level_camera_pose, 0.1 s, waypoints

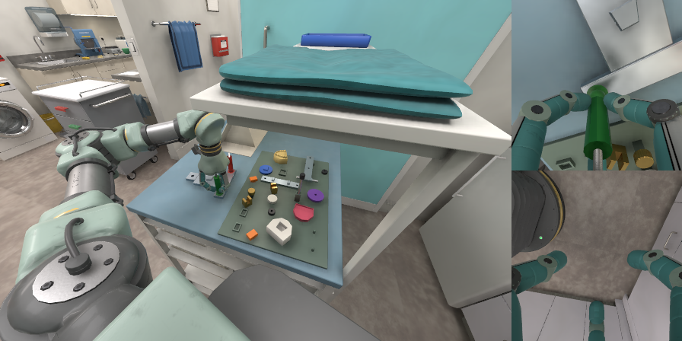R 482 420 -159, 0 100 0, 81 0 -59, 70, tips 0 -43 147, 38 22 147, -37 21 147. L -129 430 421, -1 100 0, 17 0 98, 14, tips 0 17 145, 13 -7 145, -12 -7 145. Base. Head 34 40. Camera 477, 0 64 76, 100 0 0
R621605210500600500581500441070t500500500i500500500m500500500 L468608355499600500517500598014t500500500i500500500m500500500 B500500500 E500500

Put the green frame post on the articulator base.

R621605210500600499581499441070i499500499m500499500 L468607356500600501556499583000t500490494i489510493m510508494 E497501
